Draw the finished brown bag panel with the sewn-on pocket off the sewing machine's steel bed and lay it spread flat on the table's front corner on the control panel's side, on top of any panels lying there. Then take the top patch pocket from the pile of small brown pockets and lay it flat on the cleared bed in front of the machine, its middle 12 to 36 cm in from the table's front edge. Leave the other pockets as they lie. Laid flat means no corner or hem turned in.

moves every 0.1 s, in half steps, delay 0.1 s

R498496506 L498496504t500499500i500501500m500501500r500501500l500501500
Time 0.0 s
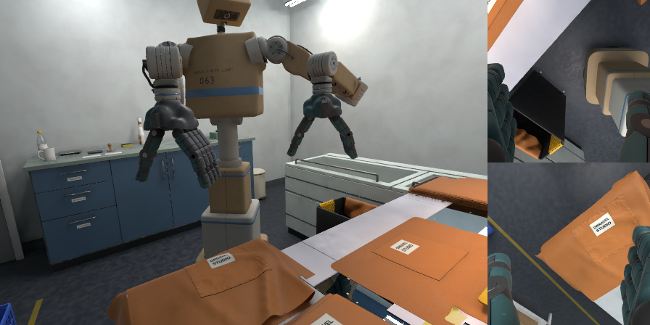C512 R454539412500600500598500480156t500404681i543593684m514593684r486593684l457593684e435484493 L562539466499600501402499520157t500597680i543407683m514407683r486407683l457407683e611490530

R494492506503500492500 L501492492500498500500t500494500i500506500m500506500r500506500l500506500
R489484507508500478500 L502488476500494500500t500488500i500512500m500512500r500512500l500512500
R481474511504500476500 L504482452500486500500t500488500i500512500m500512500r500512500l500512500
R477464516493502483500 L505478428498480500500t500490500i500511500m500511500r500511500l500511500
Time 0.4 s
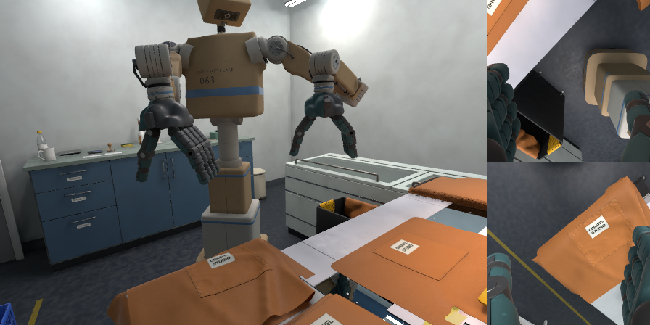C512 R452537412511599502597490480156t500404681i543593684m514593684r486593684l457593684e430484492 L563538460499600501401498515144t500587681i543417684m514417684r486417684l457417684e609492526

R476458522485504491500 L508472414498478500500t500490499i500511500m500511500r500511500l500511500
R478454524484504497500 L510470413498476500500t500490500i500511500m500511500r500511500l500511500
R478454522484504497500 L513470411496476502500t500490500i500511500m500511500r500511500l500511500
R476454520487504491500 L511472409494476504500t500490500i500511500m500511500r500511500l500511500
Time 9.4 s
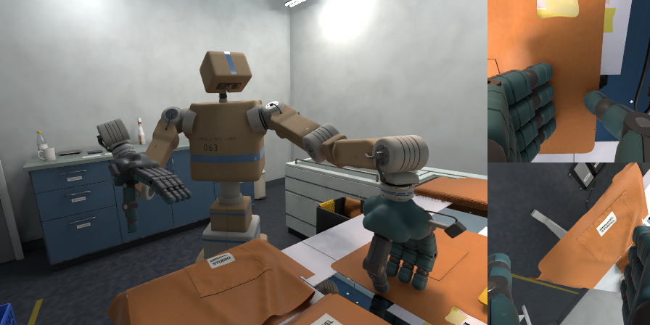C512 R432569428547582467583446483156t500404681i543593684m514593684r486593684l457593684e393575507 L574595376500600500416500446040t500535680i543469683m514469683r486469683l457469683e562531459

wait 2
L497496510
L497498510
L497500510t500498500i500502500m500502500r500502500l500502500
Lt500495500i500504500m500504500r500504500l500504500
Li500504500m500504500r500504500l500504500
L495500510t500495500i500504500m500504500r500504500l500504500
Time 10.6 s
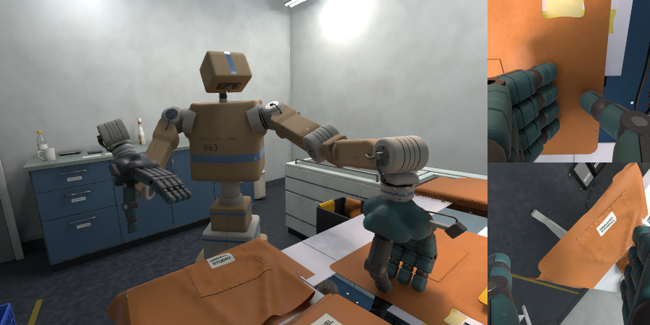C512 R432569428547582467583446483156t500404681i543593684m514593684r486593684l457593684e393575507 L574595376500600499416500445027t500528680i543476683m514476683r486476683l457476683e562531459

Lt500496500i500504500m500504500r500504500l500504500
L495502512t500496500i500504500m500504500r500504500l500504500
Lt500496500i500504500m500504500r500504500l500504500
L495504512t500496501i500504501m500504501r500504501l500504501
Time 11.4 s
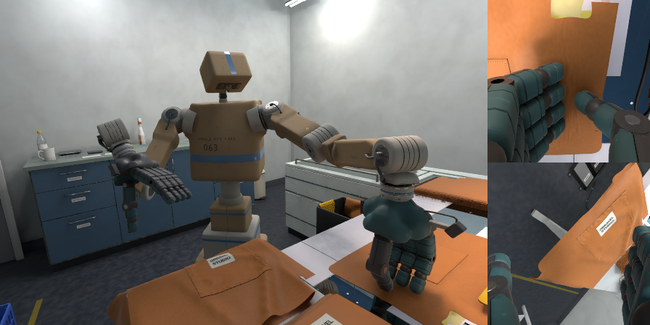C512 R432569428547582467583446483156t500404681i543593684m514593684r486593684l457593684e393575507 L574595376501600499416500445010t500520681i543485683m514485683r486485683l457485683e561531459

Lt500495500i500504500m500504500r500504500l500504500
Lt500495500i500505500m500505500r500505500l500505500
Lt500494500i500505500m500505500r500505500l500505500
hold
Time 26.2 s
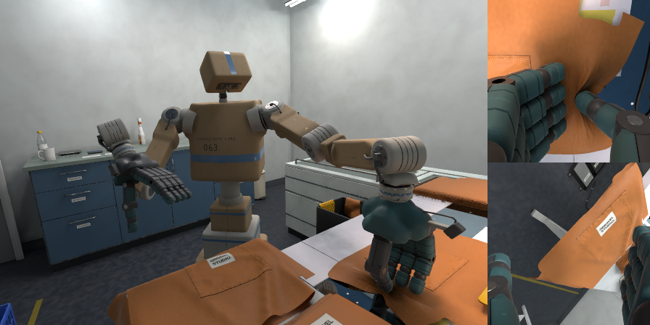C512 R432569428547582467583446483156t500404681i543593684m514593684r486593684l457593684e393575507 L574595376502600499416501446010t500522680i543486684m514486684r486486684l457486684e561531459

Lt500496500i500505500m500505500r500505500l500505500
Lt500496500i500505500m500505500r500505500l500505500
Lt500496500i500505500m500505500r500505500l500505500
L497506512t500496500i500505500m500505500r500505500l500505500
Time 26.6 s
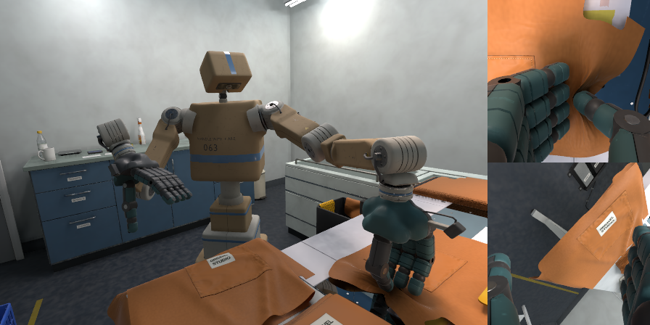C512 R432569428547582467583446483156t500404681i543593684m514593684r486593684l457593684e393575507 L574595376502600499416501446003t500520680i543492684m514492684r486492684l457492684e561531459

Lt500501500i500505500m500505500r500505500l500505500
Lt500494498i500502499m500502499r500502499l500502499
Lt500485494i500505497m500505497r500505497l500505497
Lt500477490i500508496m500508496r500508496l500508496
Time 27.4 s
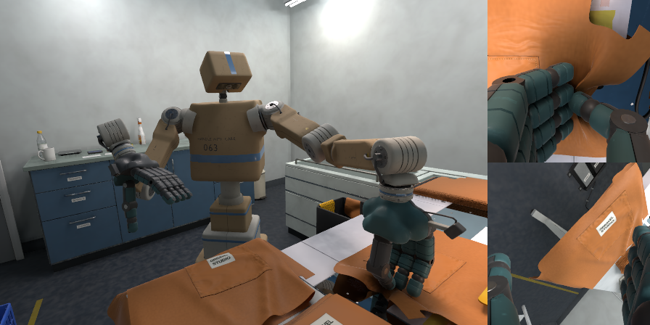C512 R432569428547582467583446483156t500404681i543593684m514593684r486593684l457593684e393575507 L574595376502600499416501446000t500513678i543496682m514496682r486496682l457496682e561531459

hold
hold
hold
hold
L491488515496502498500
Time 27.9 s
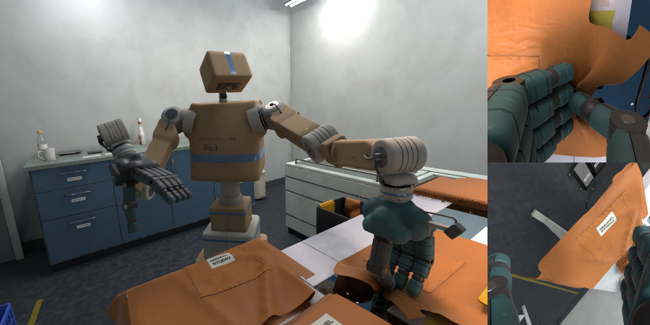C512 R432569428547582467583446483156t500404681i543593684m514593684r486593684l457593684e393575507 L574595376502600499416501446000t500513678i543496682m514496682r486496683l457496682e561531459

L484478523490504497500
L482466529484506497500i500507497m500507497l500507497
L480456531482508497500
L478454530482508497500r500508497
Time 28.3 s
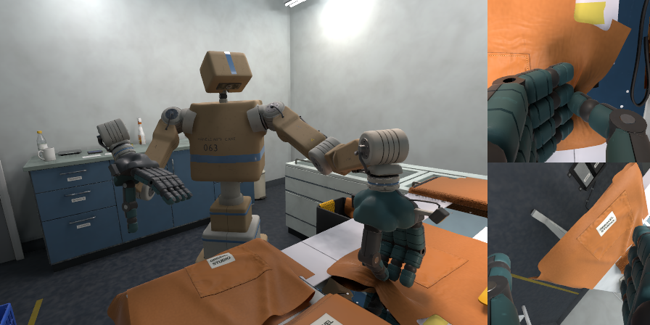C512 R432569428547582467583446483156t500404681i543593684m514593684r486593684l457593684e393575507 L571589380505599489414498450000t500512678i543496683m514496683r486496683l457496683e570546467

L480460527484506497500
L485472519490506499500
L493484510
hold
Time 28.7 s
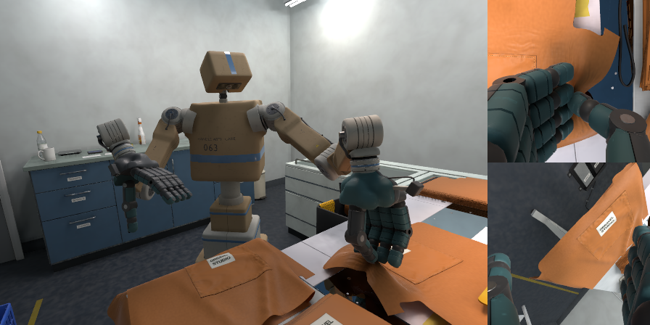C512 R432569428547582467583446483156t500404681i543593684m514593684r486593684l457593684e393575507 L568584383505598480412495453000t500512678i543496683m514496683r486496683l457496683e575550472

hold
hold
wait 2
L498494502
hold
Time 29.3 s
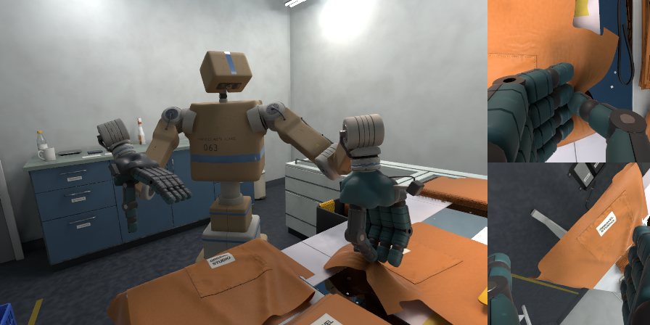C512 R432569428547582467583446483156t500404681i543593684m514593684r486593684l457593684e393575507 L568584383505598481412495453000t500512678i543496683m514496683r486496683l457496683e575550472

L500496502
L500496502
hold
hold
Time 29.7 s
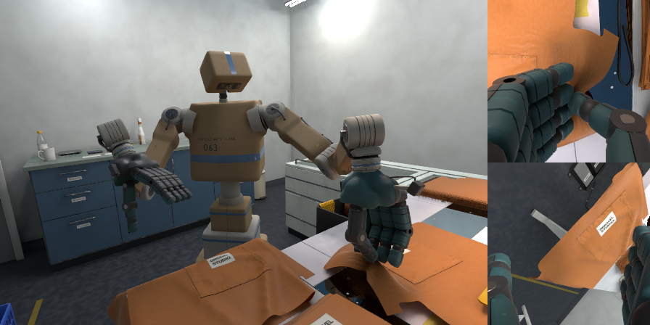C512 R432569428547582467583446483156t500404681i543593684m514593684r486593684l457593684e393575507 L568584383505598481412495453000t500512678i543496683m514496683r486496683l457496683e575550472

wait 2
L485492517496502500500
L468488530492504501500
L448484548488506501500
L433480561484508503500
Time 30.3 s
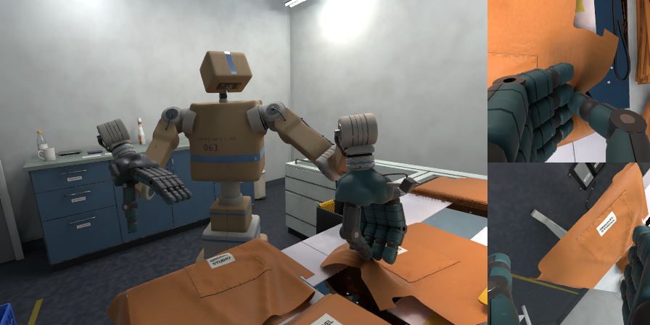C512 R432569428547582467583446483156t500404681i543593684m514593684r486593684l457593684e393575507 L564582387504597477411493455000t500512678i543496683m514496683r486496683l457496683e578554476

L423480569482510505500
L421480568484510505500
L419480568484510505500
L417480568484512505500
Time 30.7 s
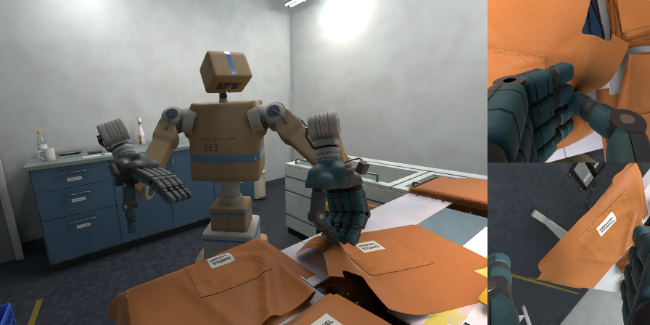C512 R432569428547582467583446483156t500404681i543593684m514593684r486593684l457593684e393575507 L548578400501593463408486463000t500512678i543496683m514496683r486496683l457496683e581564485

L414482558485512507500
L411482542485512509500
L404484527485512511500
L399486517485512513500
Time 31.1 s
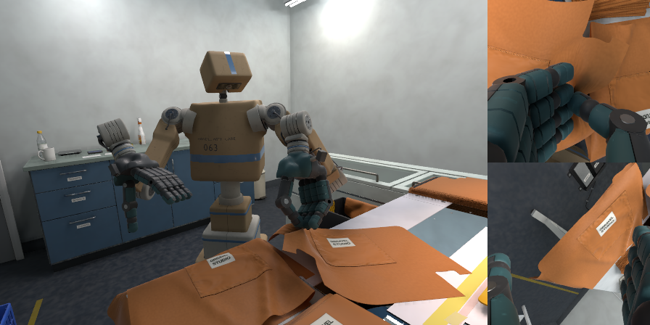C512 R432569428547582467583446483156t500404681i543593684m514593684r486593684l457593684e393574507 L529575411493587452407477473000t500512678i543496683m514496683r486496683l457496683e572574488

L397486509487510513500
L400488499491506511500
L403492483497498512500
L408494469505494514500
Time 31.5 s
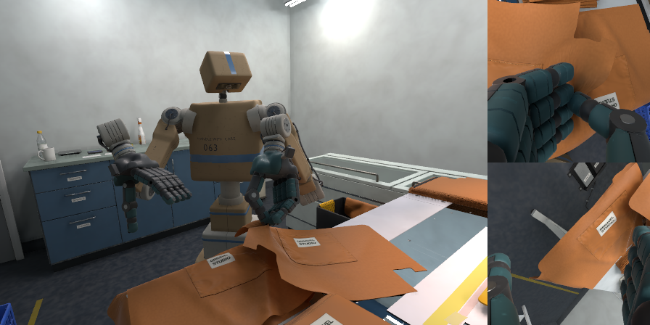C512 R432569428546582467583446483156t500404681i543593684m514593684r486593684l457593684e393575507 L505573410482582445408466479000t500512678i543496683m514496683r486496683l457496683e547582487

L428496469509496515500
L446496472511502519500
L458498477510506523500
L458498473510506523500
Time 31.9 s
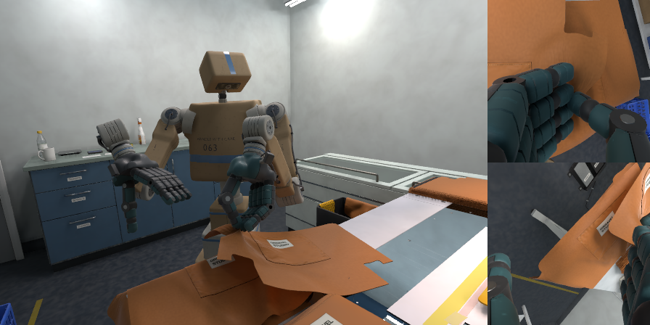C512 R431569428547582467583446483156t500404681i543593684m514593684r486593684l457593684e393575507 L492573404473583451413458476000t500512678i543496683m514496683r486496683l457496683e540578482

L445500462511502521500
L428502447513498521500
L420506438511494521500i500508497
L424508436507490517500
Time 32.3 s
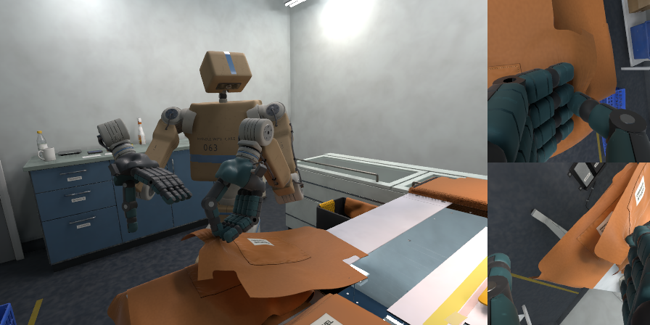C512 R432569428546582467583446483156t500404681i543593684m514593684r486593684l457593684e393575507 L478574395461582459420448472000t500512678i543496683m514496683r486496683l457496683e533572476

L430510443500480504500
L438510449494476496500m500508496
L452510464498486500500l500508496
L474512478503502510500
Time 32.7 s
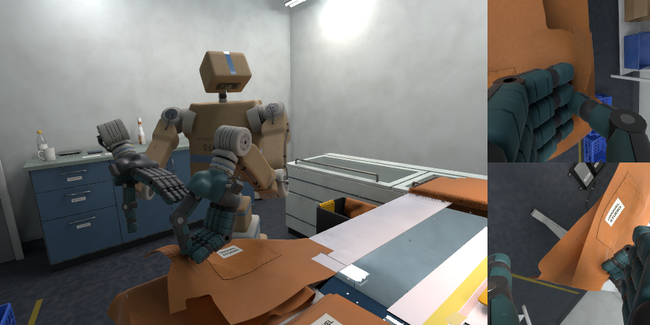C512 R431569428547582467583446483156t500404681i543593684m514593684r486593684l457593684e394575507 L463577382464582456425446462000t500512678i543496683m514496683r486496683l457496683e519566473

L485512481505510516500
L487512481505508516500
L476516478498496502500
L468520478493484487500
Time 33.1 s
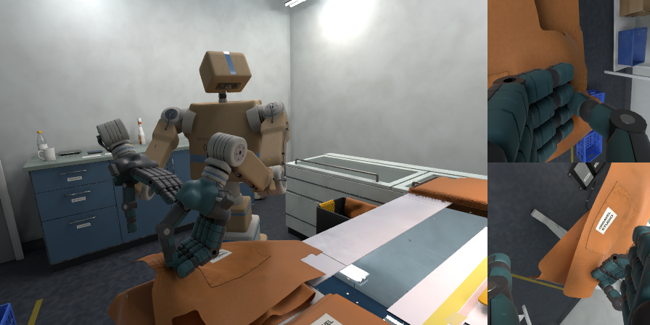C512 R432569428547582467583446483156t500404681i543593684m514593684r486593684l457593684e393575507 L459580378455580461428441463000t500512678i543496683m514496683r486496683l457496683e519563471

L471514486496490494500
L487506491502502506500
L501504492505510514500
L500504494505510514500
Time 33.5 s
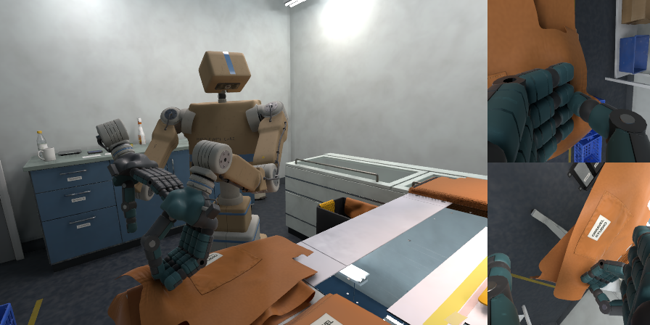C512 R431569428547582467583446483156t500404681i543593684m514593684r486593684l457593684e393575507 L453584374457581459429442461000t500512678i543496683m514496683r486496683l457496683e517561470

L498500498500498498500
L498496504493488485500
L498494506496496496500
L502498504505510512500
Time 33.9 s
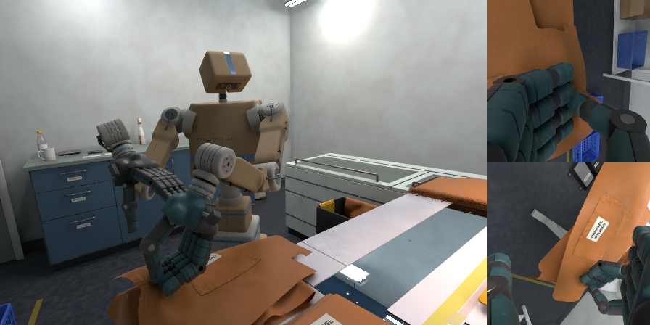C512 R431569428547582467583446483156t500404681i543593684m514593684r486593684l457593684e393575507 L452585374459581458428443460000t500512678i543496683m514496683r486496683l457496683e515561471

L506498498502502504500
L502494502495490490500
L498494506498498496500
L500496504505510510500
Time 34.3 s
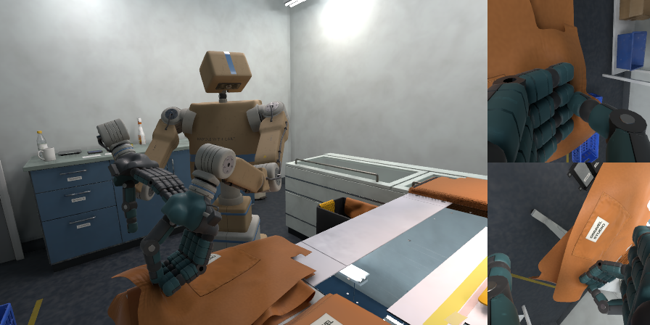C512 R432569428547582467583446483156t500404681i543593684m514593684r486593684l457593684e393575507 L452585374459581458428443460000t500512678i543496683m514496683r486496683l457496683e515561470

L506498500502502504500
L504496502495490490500
L500494504498498498500
L500494504505510512500
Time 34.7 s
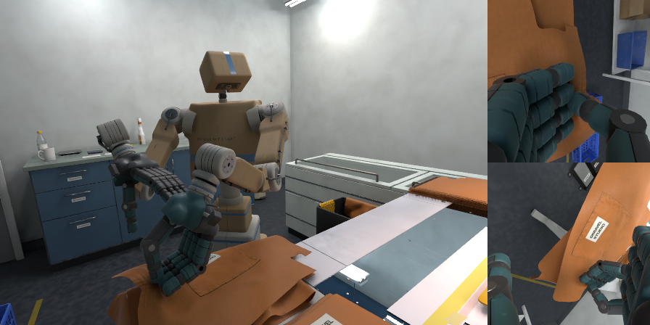C512 R431569428547582467583446483156t500404681i543593684m514593684r486593684l457593684e393575507 L453585374459581458428443460000t500512678i543496683m514496683r486496683l457496683e515561470

L508498501507510515500
L504496500
L500496502500502502500
L500494504
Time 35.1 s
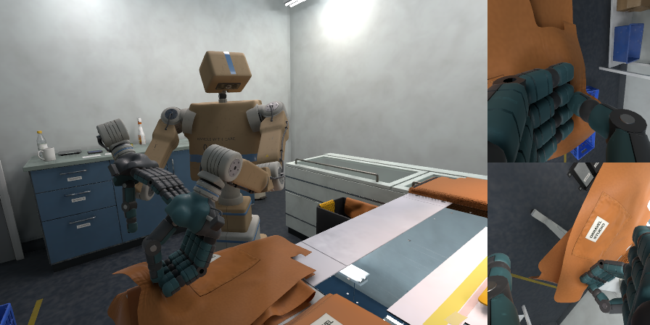C512 R432569428547582467583446483156t500404681i543593684m514593684r486593684l457593684e393575507 L453585373451579463431439462000t500512678i543496683m514496683r486496683l457496683e518560469

hold
hold
L502498502498498498500
L500496504495490488500
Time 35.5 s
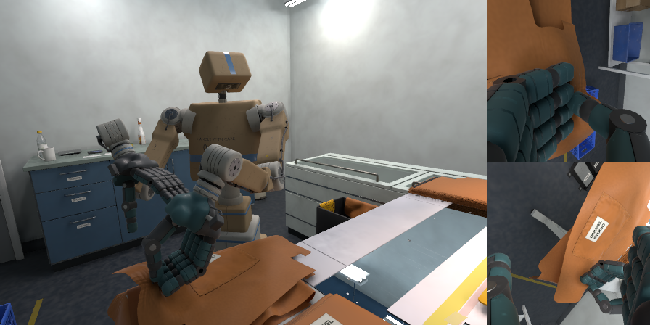C512 R431569428547582467583446483156t500404681i543593684m514593684r486593684l457593684e393575507 L453585373451579463430439462000t500512678i543496683m514496683r486496683l457496683e518560469

L499496508491484481500
L499494508498496496500
L504498502507512515500
L508496497507512515500
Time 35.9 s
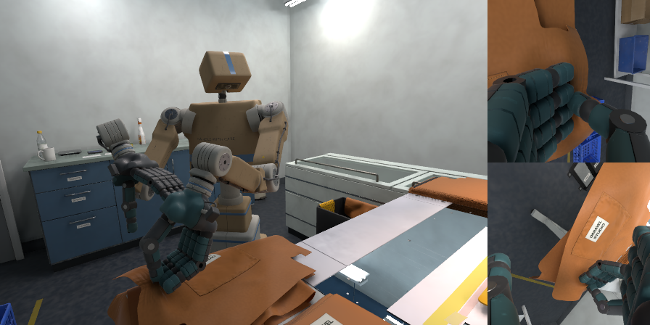C512 R431569428547582467583446483156t500404681i543593684m514593684r486593684l457593684e393575507 L453585374456580459429442461000t500512678i543496683m514496683r486496683l457496683e517561470

L506496500
L500494504500502502500
hold
hold
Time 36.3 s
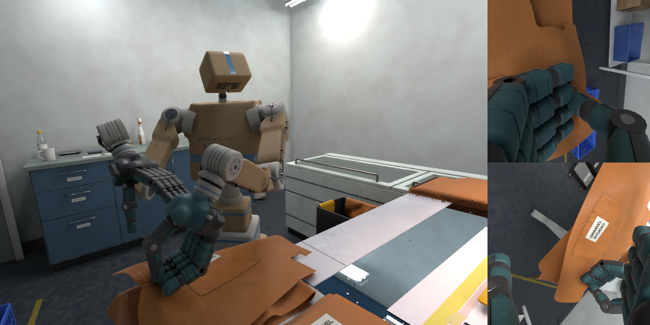C512 R431569428547582467583446483156t500404681i543593684m514593684r486593684l457593684e393575507 L453585374451579463430439462000t500512678i543496683m514496683r486496683l457496683e519560469

hold
hold
L504496504
L504498504
hold
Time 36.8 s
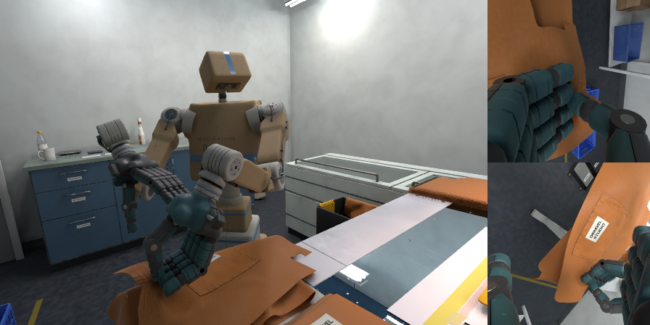C512 R431569428547582467583446483156t500404681i543593684m514593684r486593684l457593684e393575507 L454585374451579463430439462000t500512678i543496683m514496683r486496683l457496683e519561469

hold
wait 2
L502488496
L503480488
L506474478
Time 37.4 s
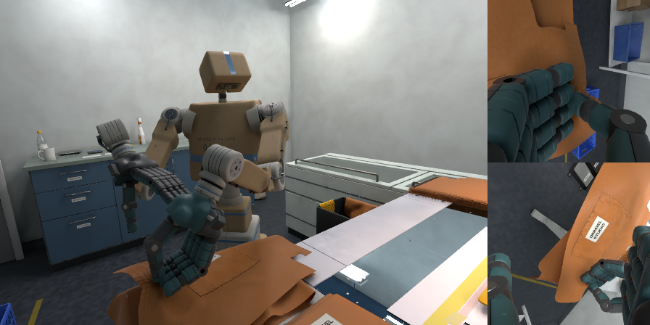C512 R431569428547582467583446483156t500404681i543593684m514593684r486593684l457593684e393575507 L454584373451579463430439462000t500512678i543496683m514496683r486496683l457496683e519559468

L506476472
L502492470
L498510472
L497518480
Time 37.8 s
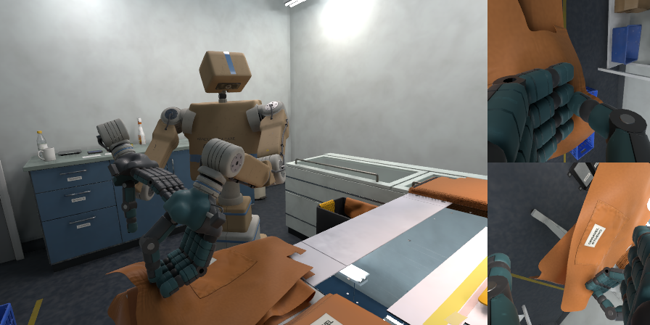C512 R431569428547582467583446483156t500404681i543593684m514593684r486593684l457593684e393575507 L454582366451579464430439462000t500512678i543496683m514496683r486496683l457496683e518551464

L499510488
L500504496
hold
hold
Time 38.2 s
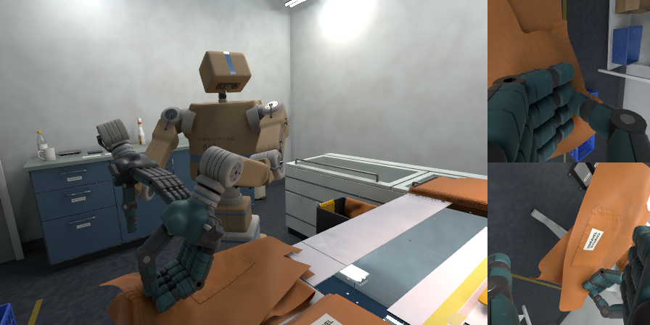C512 R431569428547582467583446483156t500404681i543593684m514593684r486593684l457593684e393575507 L453585363451579464430439462000t500512678i543496683m514496683r486496683l457496683e517549463

hold
L502498504
hold
hold
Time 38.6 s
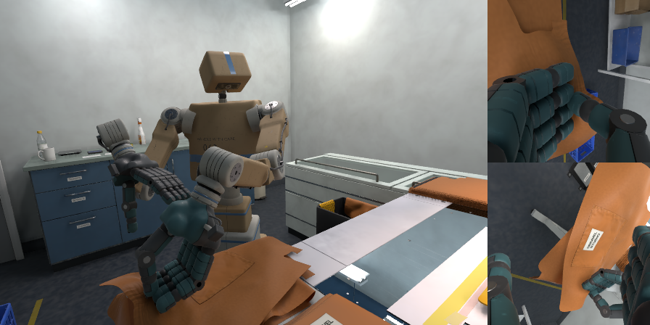C512 R431569428547582467583446483156t500404681i543593684m514593684r486593684l457593684e393575507 L453585363451579463430439462000t500512678i543496683m514496683r486496683l457496683e517549463

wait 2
Lt500491495i500501498m500501498r500501498l500501498
Lt500510500i500486500m500483501r500483501l500486500
Lt500528503i500470501m500467501r500467501l500470501
Li500466501l500466501
Lt500527502m500481500r500481500
